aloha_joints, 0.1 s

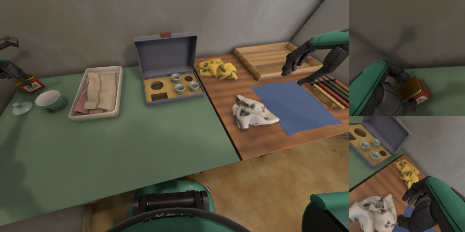R joints 112 103 -80 124 99 -69 0, 433 -372 208, 0 0 -100, 93 37 0, 30, tips 15 24 124, 21 69 126, 4 70 125, -13 70 121, -28 72 109. L joints 99 61 -95 48 69 -50 42, 642 633 49, 1 2 -100, -71 -70 -2, 31, tips 15 -22 124, 24 -68 126, 6 -68 125, -10 -40 60, -21 -40 54. Torso joints 157. Base. Head -4 44. Camera 181 -6 422, 53 -5 -85, -7 -100 2
[1.723, 1.061, -1.655, 0.829, 1.210, -0.879, 0.733, 0.33, 0.015, -0.022, 0.124, 0.024, -0.068, 0.126, 0.006, -0.068, 0.125, -0.010, -0.040, 0.060, -0.021, -0.040, 0.054, 1.963, 1.806, -1.391, 2.163, 1.723, -1.212, -0.002, 0.31, 0.015, 0.024, 0.124, 0.021, 0.069, 0.126, 0.004, 0.070, 0.125, -0.013, 0.070, 0.121, -0.028, 0.072, 0.109, 0.157, 0.000, 0.000, 0.000, -0.069, 0.768]

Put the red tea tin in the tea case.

[1.733, 1.064, -1.651, 0.835, 1.207, -0.891, 0.729, 0.17, 0.016, -0.037, 0.121, 0.023, -0.061, 0.124, 0.006, -0.061, 0.123, -0.010, -0.041, 0.058, -0.021, -0.041, 0.052, 1.963, 1.806, -1.391, 2.163, 1.723, -1.212, -0.002, 0.32, 0.015, 0.024, 0.124, 0.021, 0.069, 0.126, 0.004, 0.070, 0.125, -0.013, 0.070, 0.121, -0.027, 0.072, 0.109, 0.157, 0.000, 0.000, 0.000, -0.066, 0.768]
